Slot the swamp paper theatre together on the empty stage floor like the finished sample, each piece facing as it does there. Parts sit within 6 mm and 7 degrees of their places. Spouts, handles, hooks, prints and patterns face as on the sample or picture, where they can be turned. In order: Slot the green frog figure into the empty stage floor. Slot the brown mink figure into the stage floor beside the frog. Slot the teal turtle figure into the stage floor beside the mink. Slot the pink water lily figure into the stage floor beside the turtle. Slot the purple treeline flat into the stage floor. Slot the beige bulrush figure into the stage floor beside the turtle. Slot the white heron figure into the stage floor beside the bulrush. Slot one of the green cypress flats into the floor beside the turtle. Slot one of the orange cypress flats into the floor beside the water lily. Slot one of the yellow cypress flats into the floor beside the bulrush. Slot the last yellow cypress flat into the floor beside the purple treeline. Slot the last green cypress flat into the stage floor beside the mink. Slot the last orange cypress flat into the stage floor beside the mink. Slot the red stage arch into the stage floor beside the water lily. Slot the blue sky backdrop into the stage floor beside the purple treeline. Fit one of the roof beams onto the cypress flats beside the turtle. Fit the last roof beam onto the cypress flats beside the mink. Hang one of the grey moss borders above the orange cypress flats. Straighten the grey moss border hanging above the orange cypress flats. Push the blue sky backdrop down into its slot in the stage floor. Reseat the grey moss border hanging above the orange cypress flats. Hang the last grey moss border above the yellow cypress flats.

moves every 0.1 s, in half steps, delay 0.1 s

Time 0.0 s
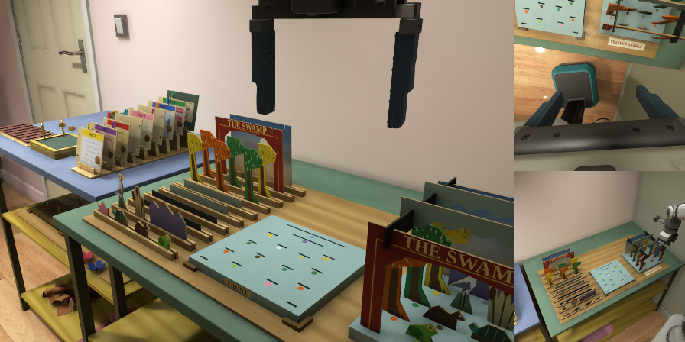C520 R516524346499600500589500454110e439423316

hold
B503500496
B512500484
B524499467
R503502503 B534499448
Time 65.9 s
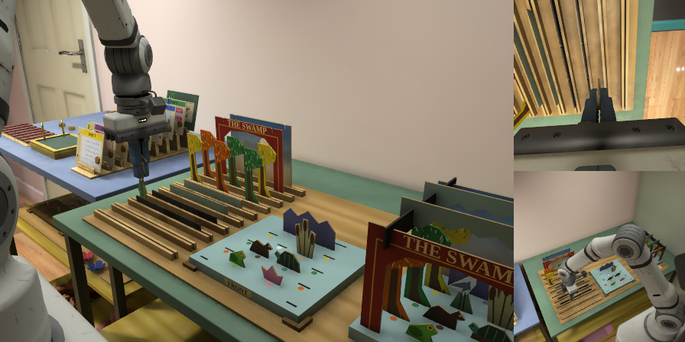C520 R444578452499600500433499426003e439454386

R623506438
R623506438
R623504438
R623504438
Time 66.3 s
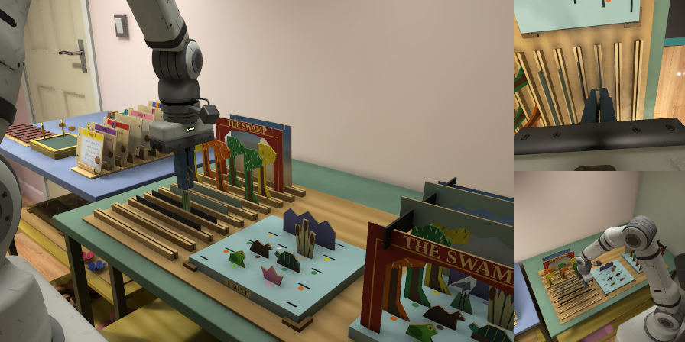C520 R468579440499600500433499426003e450452380

R623506438
R623506438
R619504440
R602504449
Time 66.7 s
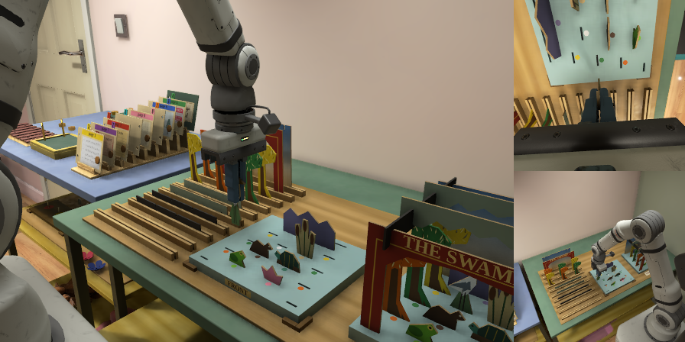C520 R493580427499600500433499426003e461452374

R580506462
R548512476
R522518490
R505516497
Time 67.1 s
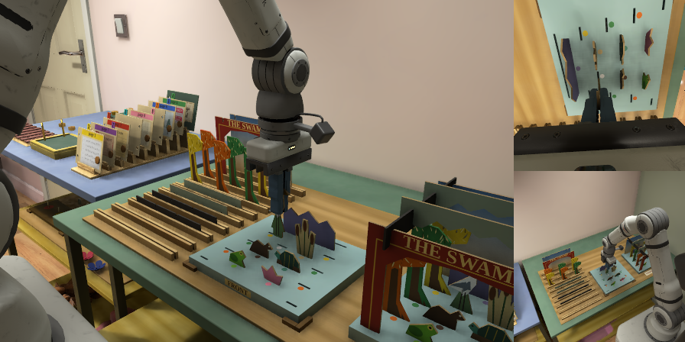C520 R509582418499600500433499426003e469453371

hold
R500502500
R500502500
hold
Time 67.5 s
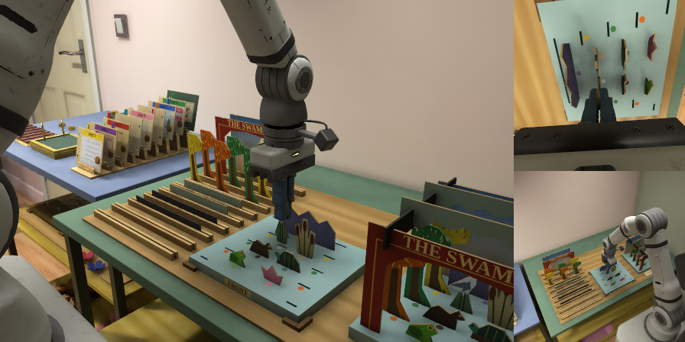C520 R510584418499600500433499426003e470454372

hold
hold
R500502500
R501504499
R501506499
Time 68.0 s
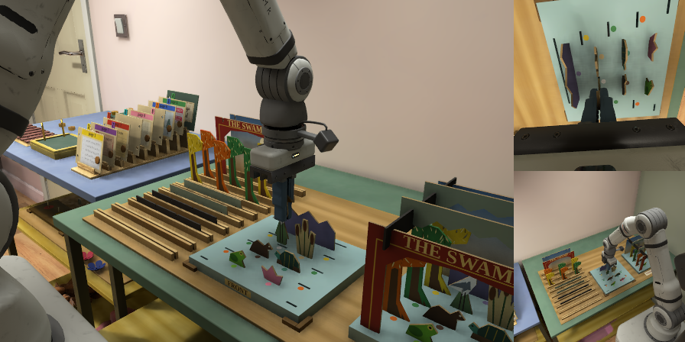C520 R510584418500600500433499426003e471455373

R500508500
R500510500
R500510500
R500510500
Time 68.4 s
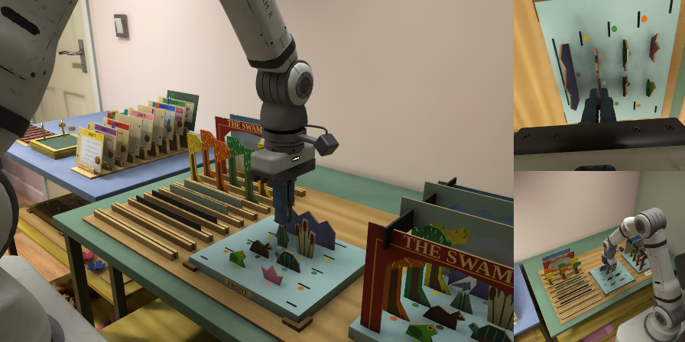C520 R510586418500600500433499426003e471455373

R500510500
R500510500
R500510500
R500508500
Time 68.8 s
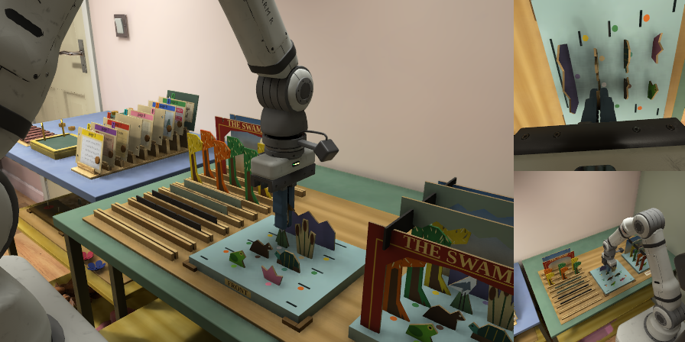C520 R510588418499600500433499426003e472456374

hold
hold
R500502500500500500513
hold
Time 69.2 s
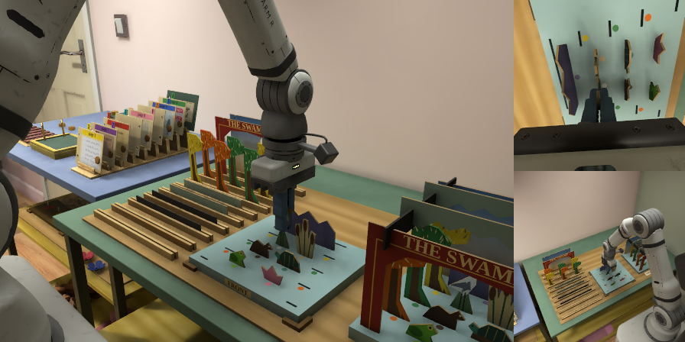C520 R510589418500600500433500426003e473457375

hold
hold
R499498499
hold
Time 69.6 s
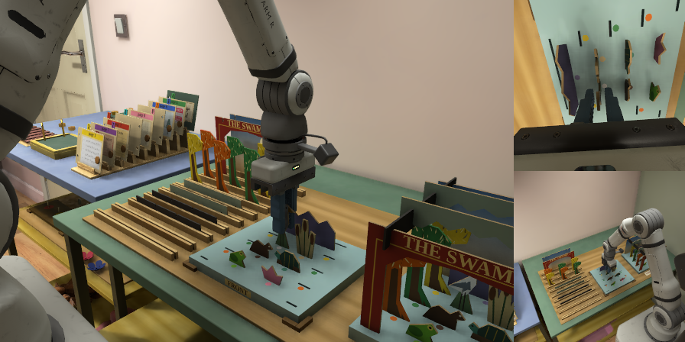C520 R510589418500600500433500426016e473457375

hold
hold
hold
R500484500
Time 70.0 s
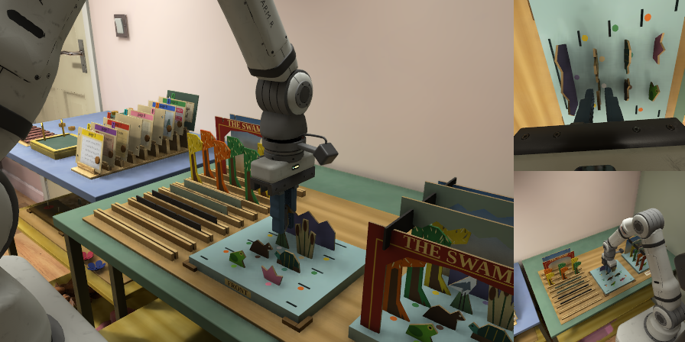C520 R510589418500600500433500426016e473457375

R500466500
R499440501
R497424506
R495428512
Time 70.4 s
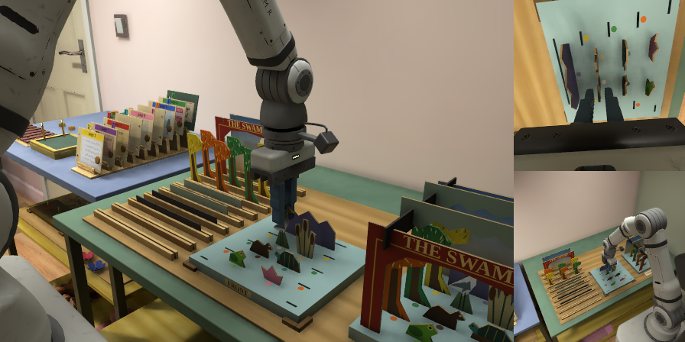C520 R510583418500600500433499426016e470454372

R491446519
R488470522
R487484529
R478490545
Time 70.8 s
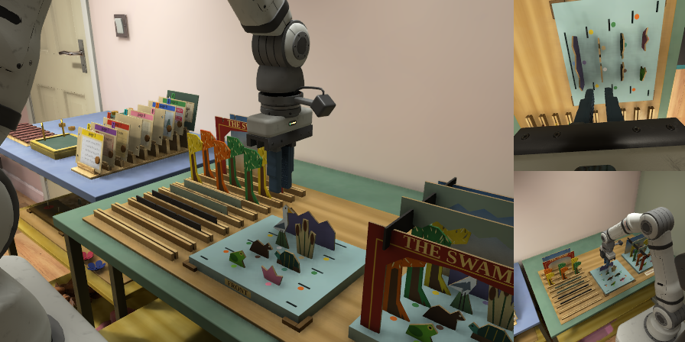C520 R509572422500600500433500426016e465450368

R468486568500500500503
R455482592
R449478605500500500504
R449480605
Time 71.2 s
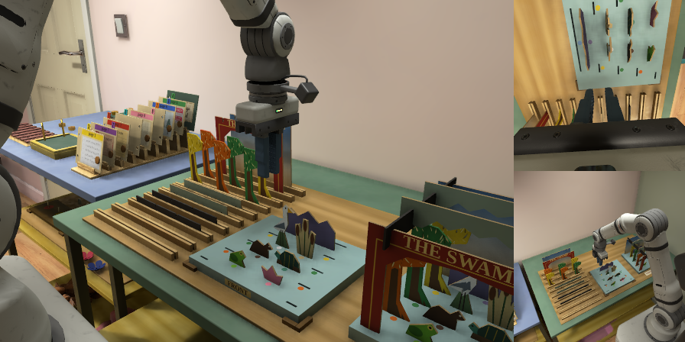C520 R504569431500600499433500426017e463452374

R456482594
R468486568
R478490545
R490494520
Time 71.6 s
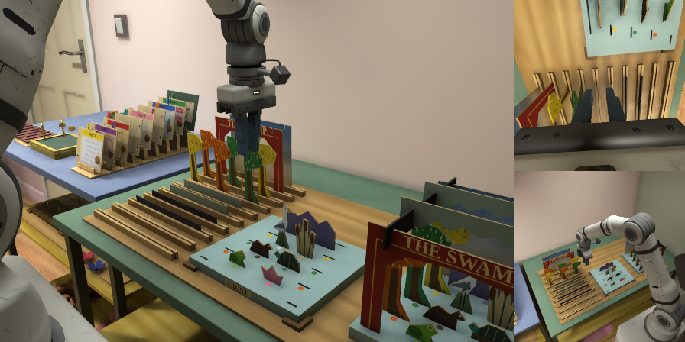C520 R494565453500600499433499426020e460456383

R496498507
R500500500
hold
hold
R501492514
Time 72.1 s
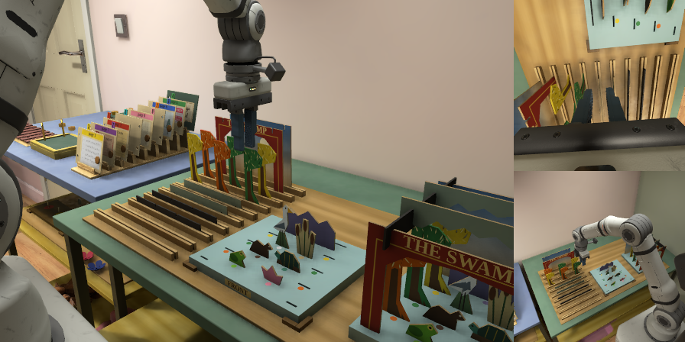C520 R493565456500600499433499426020e459457384

R502482531
R503478554
R504484565
R503516556
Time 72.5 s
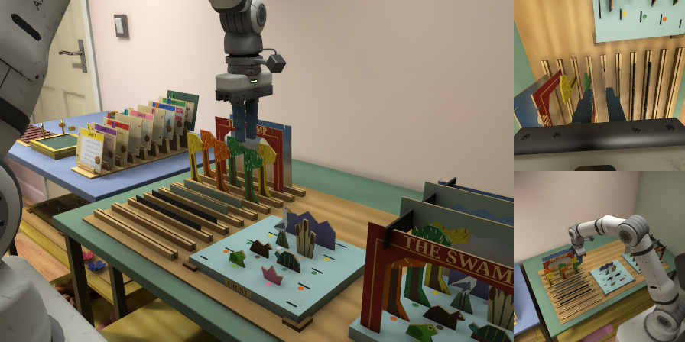C520 R493561463500600499433499426020e459459387

R503552538
R502578518
R502584507503500500500
R500572500
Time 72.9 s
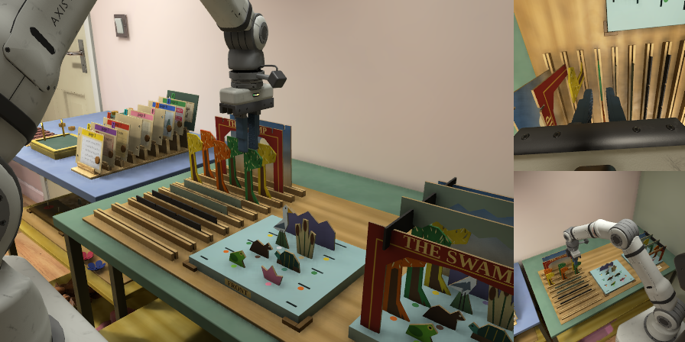C520 R494572470500600499433499426020e462467395

R500552497
R500526500
hold
hold
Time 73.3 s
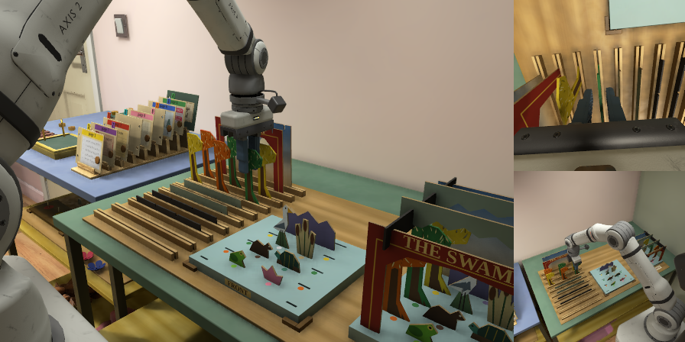C520 R494582470500600500433500426020e463471399

R499498499500500500480
hold
hold
hold
hold
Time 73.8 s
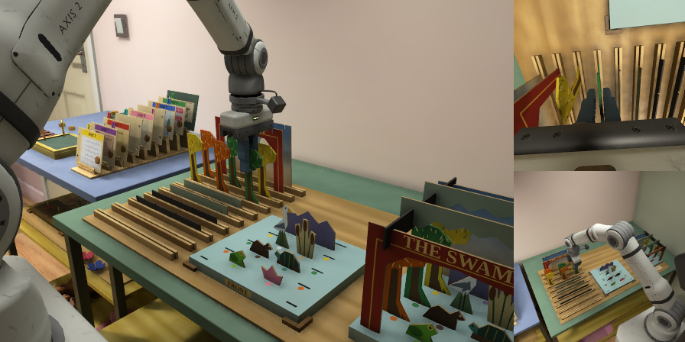C520 R494581470500600500433500426006e463471399

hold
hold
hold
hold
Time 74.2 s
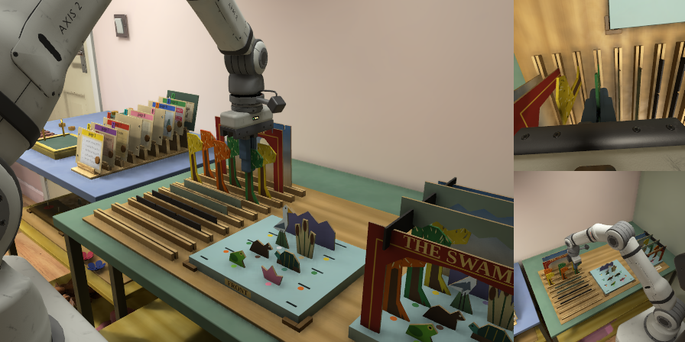C520 R494581470500600500433500426003e463471399

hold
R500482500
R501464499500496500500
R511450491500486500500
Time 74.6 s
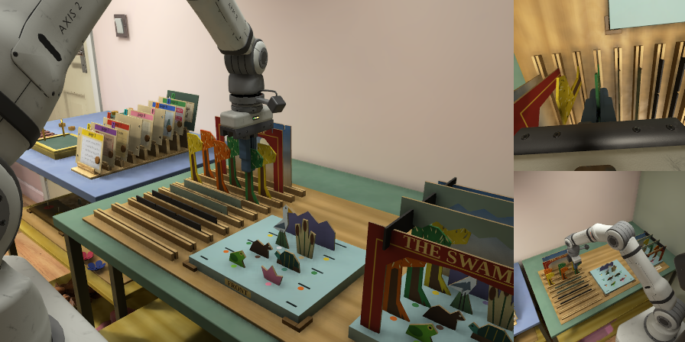C520 R494581470500600500433500426003e463470398

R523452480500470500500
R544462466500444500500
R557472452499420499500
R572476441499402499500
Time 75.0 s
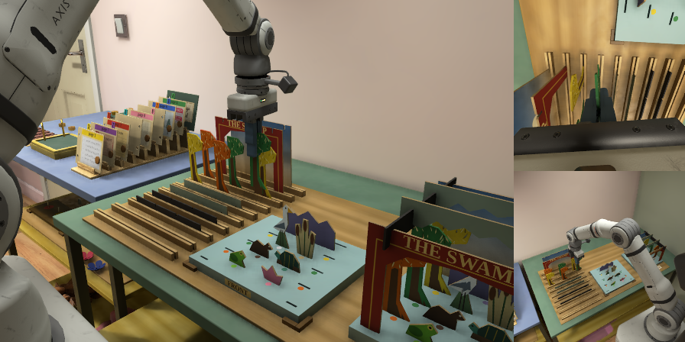C520 R498571466500600500450500413003e464466393

R579474433499392499500
R577472429500388500500
R570472425499386499500
R557472419499386499500
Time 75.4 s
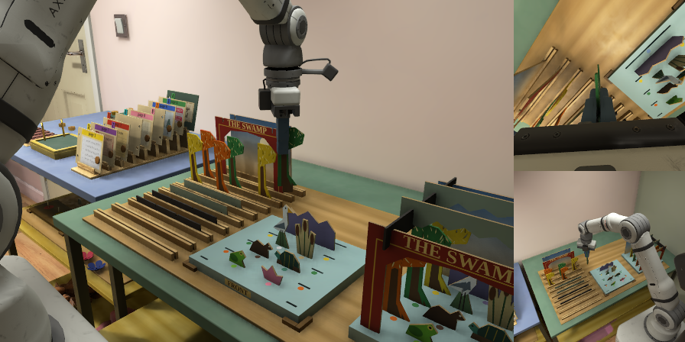C520 R513566453499600500519500402003e469462385

R542474411499386499500
R526474402499386499500
R514472397499386499500
R508472395499386499500
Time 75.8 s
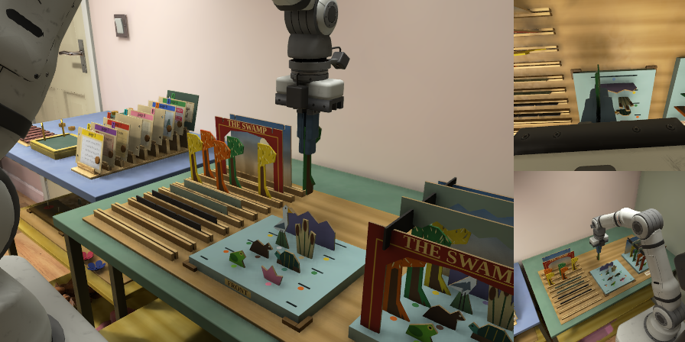C520 R522561436500600500583500444003e470455374

R508474395499388499500
R509482398499392499500
R506492406499398499500
R505504426499418499500
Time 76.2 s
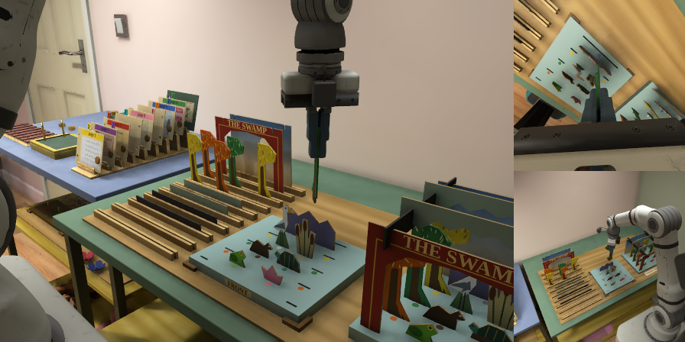C520 R523556418500600500600500509003e466448361

R504512447500440500500
R502516464499460501500
R501520474499472499500
R503536476499474499500
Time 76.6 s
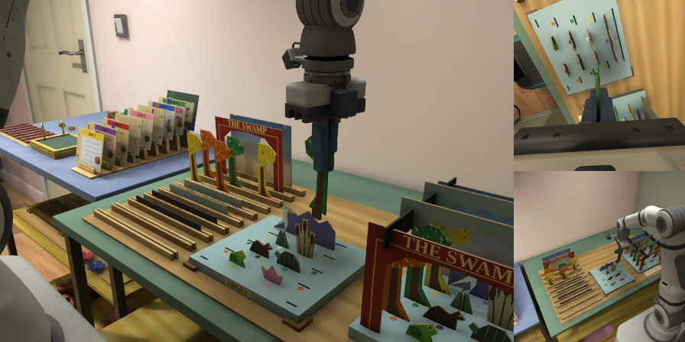C520 R524558403500600500580500560003e465445355

R503554473500472500500
R503564479500478500500
R501560487500486500500
R498546496
